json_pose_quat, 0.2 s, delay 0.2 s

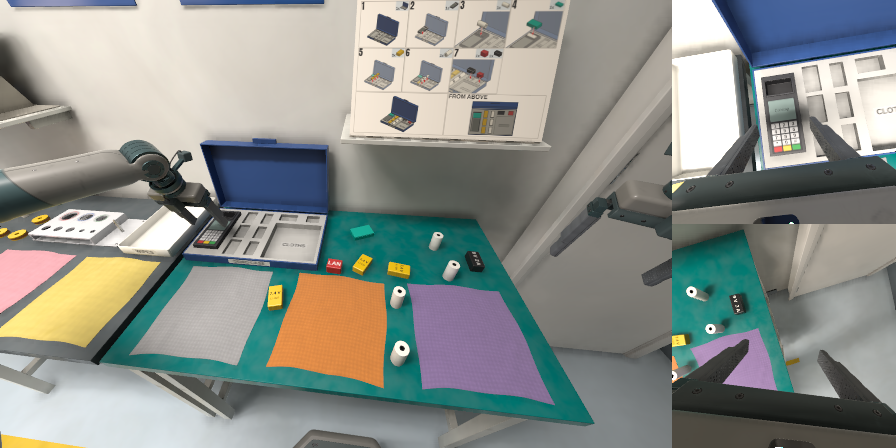R 478 -471 209, 15 -7 -99, -42 -91 0, 128. L 646 469 94, 35 0 -94, 0 -100 0, 94. Base. Head 6 40. Camera 138 9 550, 76 8 -65, 11 -99 0
{"right": {"position": [0.478, -0.471, 0.209], "rotation": [0.020, 0.973, -0.216, 0.082], "gripper": 0.128}, "left": {"position": [0.646, 0.469, 0.094], "rotation": [0.000, 0.984, -0.001, 0.176], "gripper": 0.094}, "base": [0.000, 0.000, 0.000], "head": [0.106, 0.699]}

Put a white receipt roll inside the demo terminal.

{"right": {"position": [0.479, -0.471, 0.209]}, "left": {"position": [0.621, 0.412, 0.116], "rotation": [0.031, 0.979, -0.081, 0.186], "gripper": 0.056}, "head": [0.105, 0.697]}
